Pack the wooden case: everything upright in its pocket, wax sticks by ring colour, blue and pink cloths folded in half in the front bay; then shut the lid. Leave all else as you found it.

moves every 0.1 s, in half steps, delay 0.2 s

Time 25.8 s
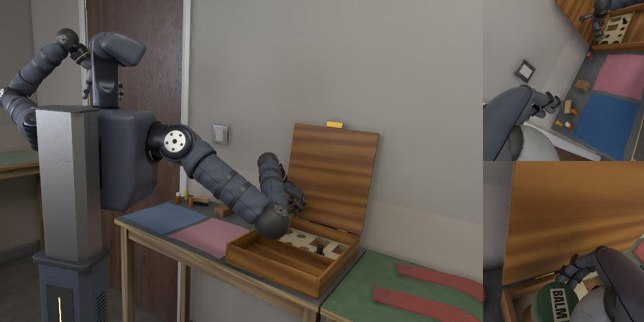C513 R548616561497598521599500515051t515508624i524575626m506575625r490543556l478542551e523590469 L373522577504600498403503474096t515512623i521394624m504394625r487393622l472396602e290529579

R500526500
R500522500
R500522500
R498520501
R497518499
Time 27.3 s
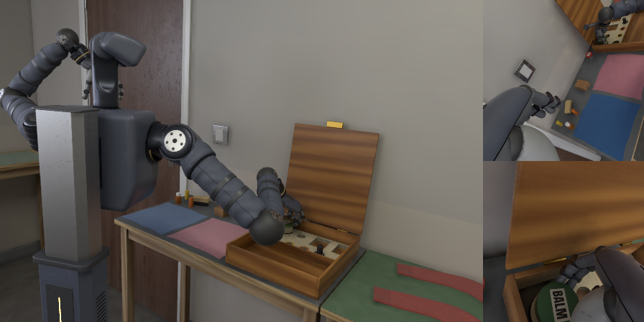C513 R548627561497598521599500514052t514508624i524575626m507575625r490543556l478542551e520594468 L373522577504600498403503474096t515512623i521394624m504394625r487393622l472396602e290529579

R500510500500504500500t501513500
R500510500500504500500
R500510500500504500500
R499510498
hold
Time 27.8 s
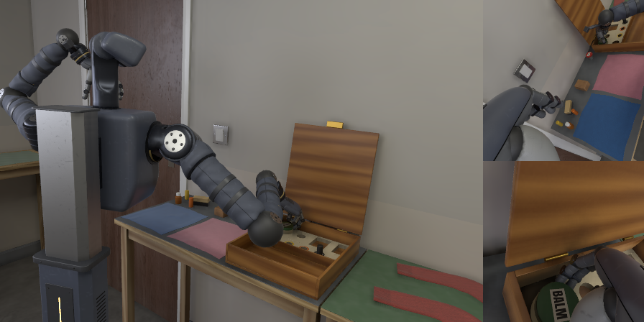C513 R549631561498598521599500511052t514508625i524575626m507575625r490543556l478542551e519596468 L373522577504600498403503474096t515512623i521394624m504394625r487393622l472396602e290529579

hold
R498502501t501510499i499496499m499494498
Rt500503500i500499500m500498500
R497502499t500499500i500501500m500501500
R496500500t500498500i500502500m501502500e504496498
R496500500t500497500i500503500m500503500e504496498
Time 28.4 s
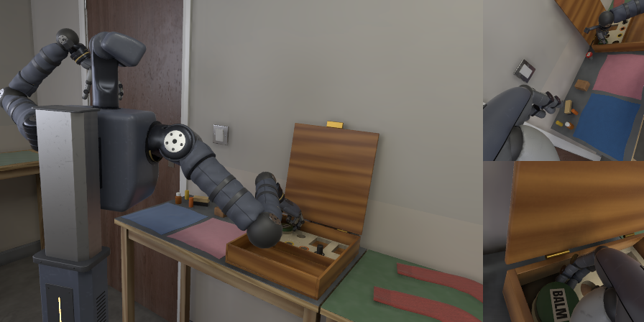C513 R548631561498598521599500510054t515507625i524575626m507575625r490543556l478542551e518596468 L373522577504600498403503474096t515512623i521394624m504394625r487393622l472396602e290529579

R497500499t500498500m500502500e500498500
Rt500499500
Rt500502500i500506500m500506500r500500503l500498504
Rt500505500r500499504l500499503
Rt500505500m499504500r500498507l501498506
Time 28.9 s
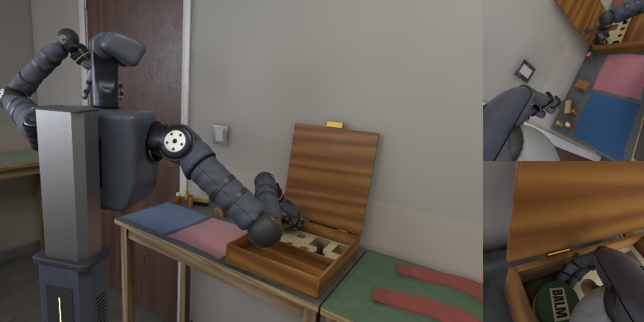C513 R547632561498598521599500510059t515505625i524579626m507579625r490542557l478541552e519595468 L373522577504600498403503474096t515512623i521394624m504394625r487393622l472396602e290529579

R500498500r500499504
R500488500r500501503l500500503
R499478498r500500502l500500502
R499470498
R499466498r500499502
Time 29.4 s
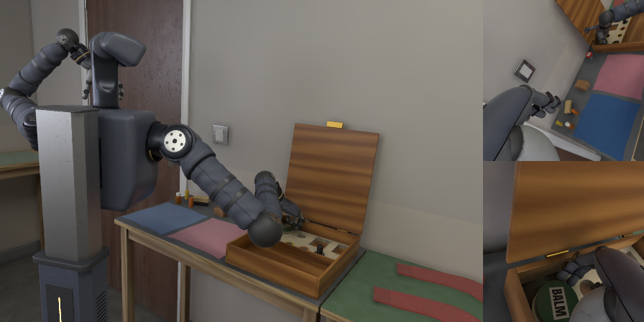C513 R547629561498598521599500510059t515509625i524584625m506583625r490542563l478540558e519595468 L373522577504600498403503474096t515512623i521394624m504394625r487393622l472396602e290529579

R501464497l501500501
R501464497
R497462499497494499500r500500501
R492460501495488498500e519476503
R484470504492480497500t501505500i499497500m500497500r500500499e520472500
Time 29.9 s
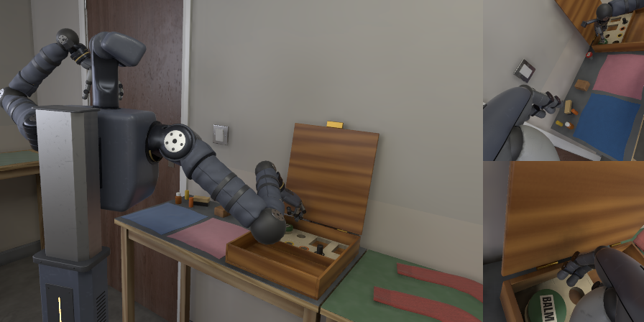C513 R547619560498598520599500512059t515510625i524584625m506583625r490541565l479539559e521592469 L373522577504600498403503474096t515512623i521394624m504394625r487393622l472396602e290529579

R480480509491472493500t500502500i500499500m500499500r500499500
R478484509488468492500t500504500i500498500m500498500
R477486508489468494500t500499500i501500500m500501500r500500501
R477488508489468494500i500500499
R475486508489468494500t500499500i499500500m500501500
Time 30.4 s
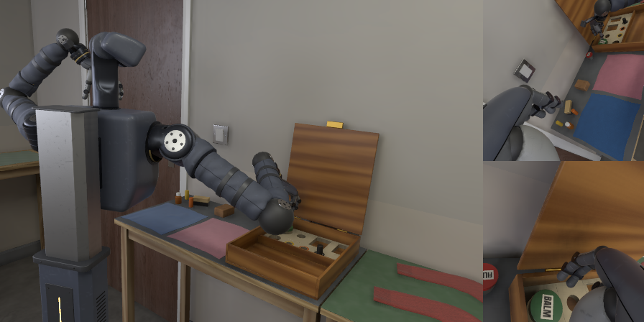C513 R542613562500599510593497536054t515513625i524582626m506581625r490540566l479539559e526585469 L373522577504600498403503474096t515512623i521394624m504394625r487393622l472396602e290529579

R475486508489468494500
R475486508488468492500m500499500
R475486508488468492500i500499500
R476488510489466494500t500501500i501500500e516468506
R478490509489466494500i501499500
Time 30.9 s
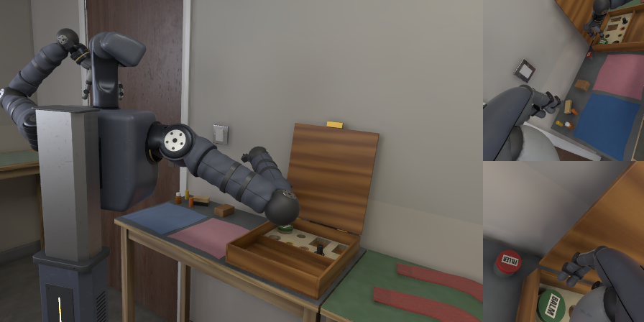C513 R535610564505600499577496564055t515512625i523582625m506582625r490540566l479539559e530579470 L373522577504600498403503474096t515512623i521394624m504394625r487393622l472396602e290529579

R479490511489468494500
R483494516491468493500
R487498521495466493500t500501500m500499500
R490504524497466493500
R494508526497466493500
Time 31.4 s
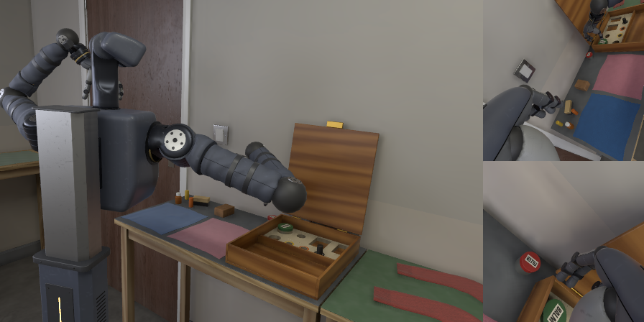C513 R531608568513599493553499585053t515513625i524581625m506581625r490540566l479539559e533571473 L373522577504600498403503474096t515512623i521394624m504394625r487393622l472396602e290529579

R497510529499466492500
R497512529500466494500
R497512529500466494500
R498510531500466494500e512464512
R498512531500466494500e512456519
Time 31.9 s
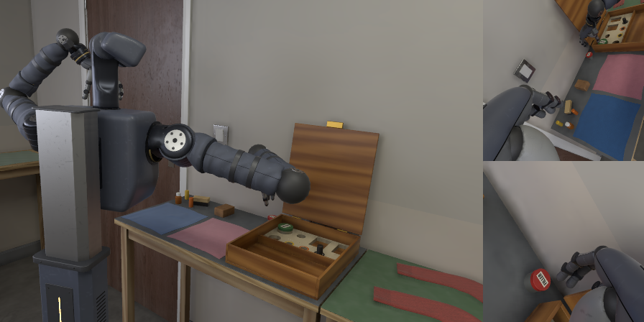C513 R530611576522597496522499597053t515513625i524581625m506581625r490540566l479539559e536565476 L373522577504600498403503474096t515512623i521394624m504394625r487393622l472396602e290529579

R495512530499466492500e513448525
R495512530500466494500e512436529
R499512529500466494500e510422535
R506520524500474494500e506422541
R508530518500482496500e502438545
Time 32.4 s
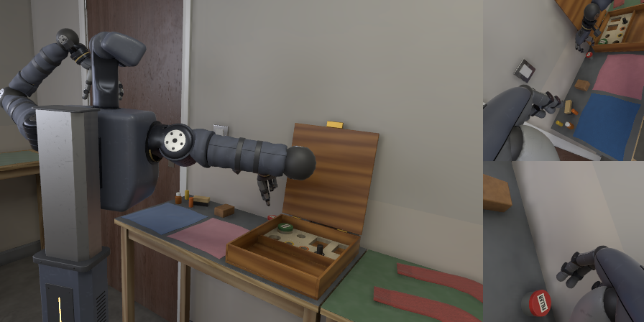C513 R530614584529596503490500599053t515513625i524581625m506581625r490540566l479539559e539548484 L373522577504600498403503474096t515512623i521394624m504394625r487393622l472396602e290529579

R510534513500488500500
R514534507
R514532503
R515532500
R514528503
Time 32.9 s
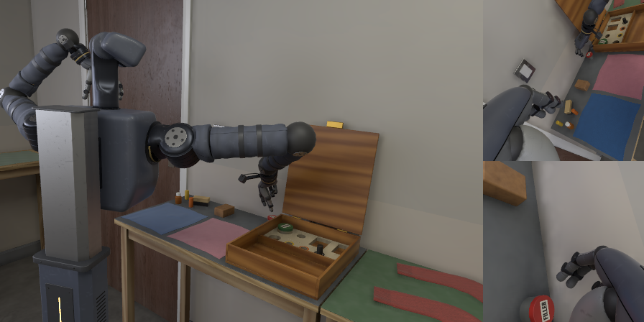C513 R533623588530595506480500598053t515513625i524581625m506581625r490540566l479539559e540538493 L373522577504600498403503474096t515512623i521394624m504394625r487393622l472396602e290529579

R512528503
R510524502
R506522500
R507518501
R504516500
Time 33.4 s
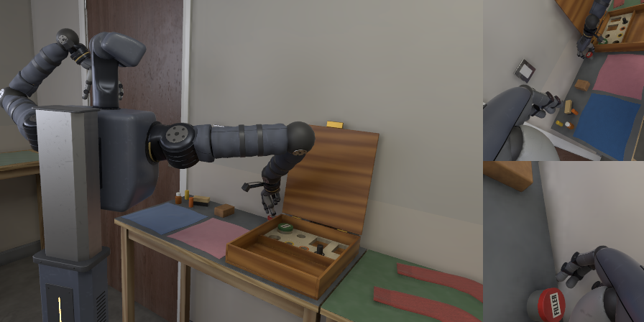C513 R536630588530595506480500598053t515513625i524581625m506581625r490540566l479539559e540538497 L373522577504600498403503474096t515512623i521394624m504394625r487393622l472396602e290529579

R504514500
R504514500
hold
hold
R500500500
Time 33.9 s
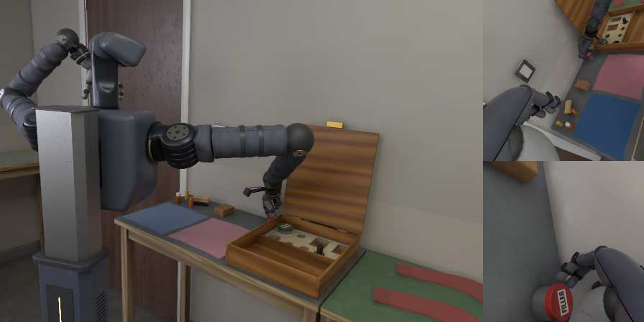C513 R537634588530595506480500598053t515513625i524581625m506581625r490540566l479539559e540539499 L373522577504600498403503474096t515512623i521394624m504394625r487393622l472396602e290529579

hold
Rt500504500i500496500m500496500
Ri500495500m500495500
Rt500505500i500495500m500495500
Rt500504500i500495500m500495500
Rt500504500i500495500m500495500
Rt500504500i500495500m500495500
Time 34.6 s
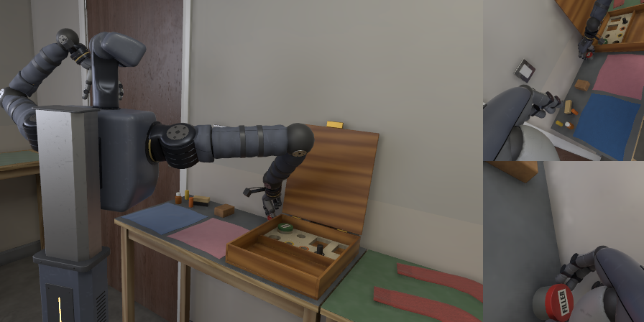C513 R537634588530595506480500598042t515518625i524575626m506575625r490540566l479539559e540539499 L373522577504600498403503474096t515512623i521394624m504394625r487393622l472396602e290529579

Rt500501500i500499500m500499500
Rt500506499i499498499m500498499r500500499
Rt501510498i499496499m500497498r500500497l500500498
Rt501513497i499495499m500495498
Rt501511498r500500497l501500497
Rt500511498i499493499m500494499r500500497
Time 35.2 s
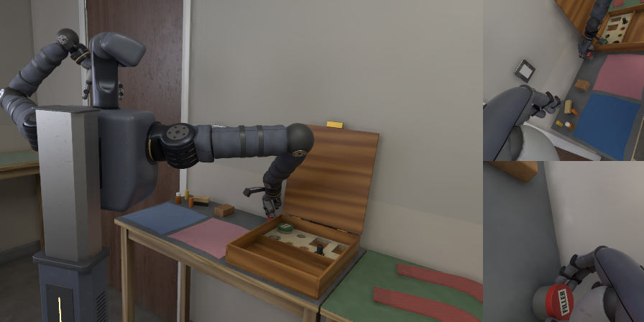C513 R537634588530595506480500598038t515520624i524573625m506573625r490540564l479539558e540539499 L373522577504600498403503474096t515512623i521394624m504394625r487393622l472396602e290529579

Rr500500497l501501498
Rr500500497l500500498
hold
Rr500500497l500500498
hold
R500498500r500501498l500501498
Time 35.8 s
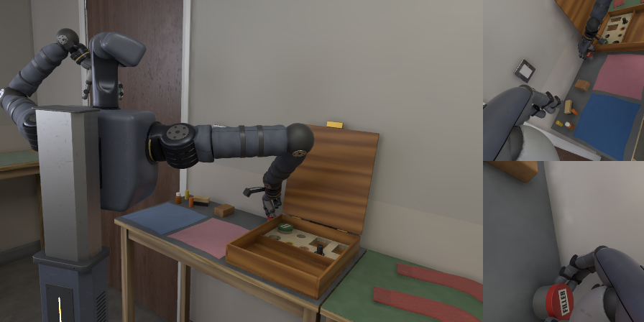C513 R537634588530595506480500598037t515520624i524572625m506572625r490540559l479540554e540539499 L373522577504600498403503474096t515512623i521394624m504394625r487393622l472396602e290529579

R499488498
R497476499
R493468499r499501499l500501499
R492464497
R491460495
R491454493r500501499
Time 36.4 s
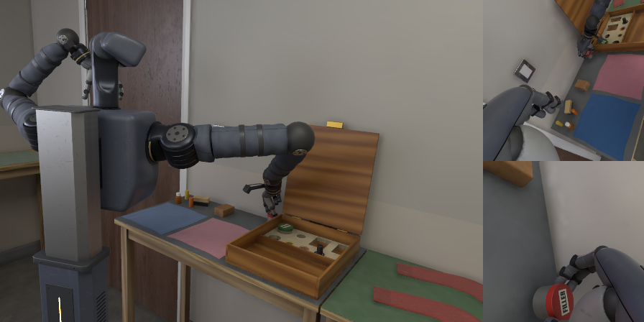C513 R536628588530595506480500598037t515520624i524572625m506572625r490541557l478541552e540537496 L373522577504600498403503474096t515512623i521394624m504394625r487393622l472396602e290529579

R488452492
R485450491e499512466
R484450487499504498500e498506468
R486452482500508500500e494486476
R494464475500518500500e493470479
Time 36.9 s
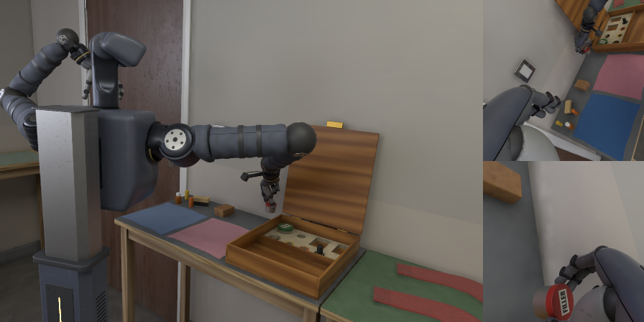C513 R533616586530595506481500598037t515520624i524572625m506572625r490542556l478541551e539538487 L373522577504600498403503474096t515512623i521394624m504394625r487393622l472396602e290529579

R499478468500528500500
R501490462500532500500
R503496462500534500500
R505498461500536500500
R505498461499536498500
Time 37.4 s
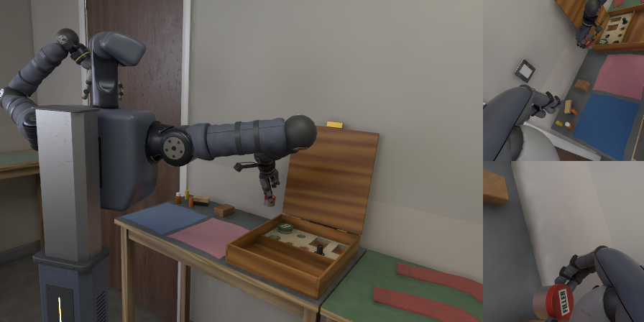C513 R532609577531595499503500600037t515520624i524572625m506572625r490542556l478541551e537530482 L373522577504600498403503474096t515512623i521394624m504394625r487393622l472396602e290529579

R506500463499536498500
R505500461500536500500
R505498461500536500500
R505500461498536501500
R505500461498536501500
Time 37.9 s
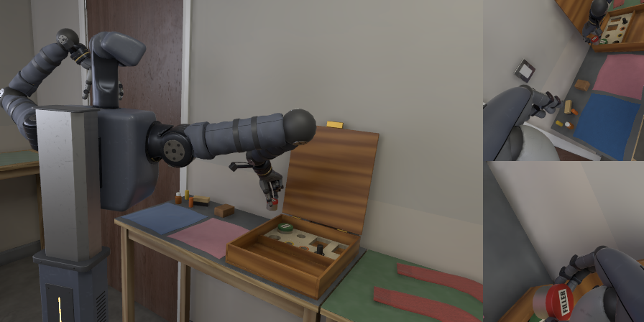C513 R533609566529595489537499593037t515520624i524572625m506572625r490542556l478541551e536527480 L373522577504600498403503474096t515512623i521394624m504394625r487393622l472396602e290529579

R505500461500536500500
R505500461500534500500
R505500461497534499500
R505498461497536499500
R506500463500534500500
